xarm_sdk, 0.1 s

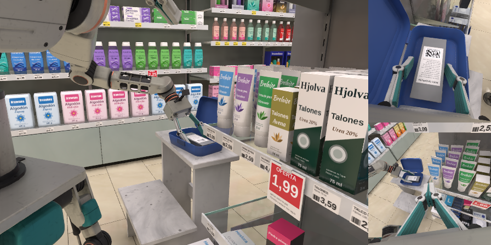R 511 109 556, 22 81 -55, 97 -26 0, 0. L 418 560 151, 65 -32 -70, -56 -82 -15, 77. Camera 716 -381 494, -33 90 -27, 94 35 0
right.set_servo_cartesian([510.6, 109.0, 556.4, -179.8, -56.6, 74.7])
right.set_gripper_position(0)
left.set_servo_cartesian([417.8, 559.9, 150.7, -168.1, -44.7, -42.8])
left.set_gripper_position(456)

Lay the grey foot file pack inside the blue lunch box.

right.set_servo_cartesian([510.6, 109.1, 556.6, -179.9, -56.6, 74.7])
left.set_servo_cartesian([417.1, 559.6, 151.0, -167.9, -44.6, -43.0])
left.set_gripper_position(464)
